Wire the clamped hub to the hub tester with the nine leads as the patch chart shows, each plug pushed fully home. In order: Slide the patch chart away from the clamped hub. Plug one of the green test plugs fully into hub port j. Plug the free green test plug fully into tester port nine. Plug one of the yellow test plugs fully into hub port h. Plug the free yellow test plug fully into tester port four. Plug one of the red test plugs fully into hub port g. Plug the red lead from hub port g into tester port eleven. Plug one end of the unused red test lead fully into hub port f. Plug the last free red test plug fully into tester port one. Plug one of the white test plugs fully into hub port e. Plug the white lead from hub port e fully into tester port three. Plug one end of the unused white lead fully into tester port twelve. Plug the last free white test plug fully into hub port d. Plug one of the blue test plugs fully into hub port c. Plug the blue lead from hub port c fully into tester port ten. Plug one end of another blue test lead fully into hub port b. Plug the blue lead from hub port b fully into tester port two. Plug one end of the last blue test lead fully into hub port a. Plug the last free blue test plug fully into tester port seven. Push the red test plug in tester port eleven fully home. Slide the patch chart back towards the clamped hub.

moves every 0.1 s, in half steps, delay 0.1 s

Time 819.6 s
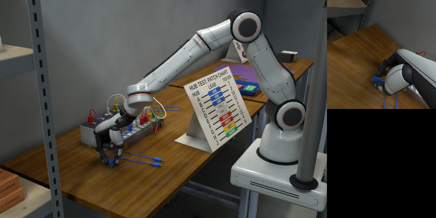C521 R449663549505600497412506547005t521543676i534578678m509562606r486557594l469556585e564540548

R507508500
R507510500498500494500
R510512501
R510512501
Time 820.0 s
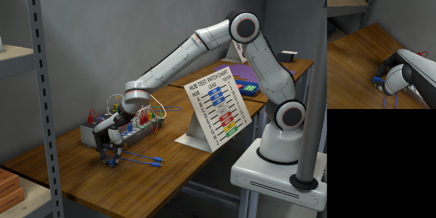C521 R449663549508600495412509546005t521543676i533577678m509562606r486557594l469556585e563541548

hold
hold
Rt500504500i496502500
R510510501t500506500i490499500
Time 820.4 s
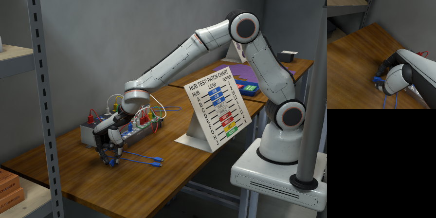C521 R450664549508600495412509546004t521544676i533577678m509562606r486557594l469556585e563541548

R508508502t500506500i491500501
R507502503t500501500i494505501
R507494503t501507498i498501499m500500498r500500499l501500499
R507484503t501513496i500495497m500499495r500500496l501500496
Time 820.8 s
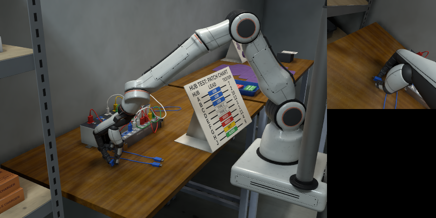C521 R450663548509599495412510546001t521548677i523577677m509562605r486557594l470556585e564541548

R504484502t501514496i502487495
Rm500500495r500500496l501501496
Rm500500495r500500496l501501496
Rt500512497i502488496r500500496
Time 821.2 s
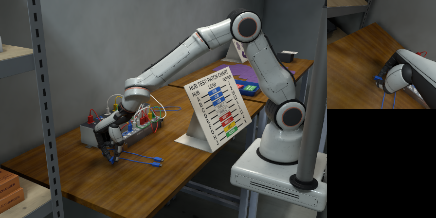C521 R451662549509599495412511546000t520550676i523576677m509562599r486557588l470557579e564540548

R501494502t500514496i502487495m500500496r500501496l500501497
R499480506499502503500i502486495m500500496r500501496l500501497
R494462513501502504500t501516495i503485494m500500496r499501496l500501497
R478446539505506508500m500500496r499501496l500501497
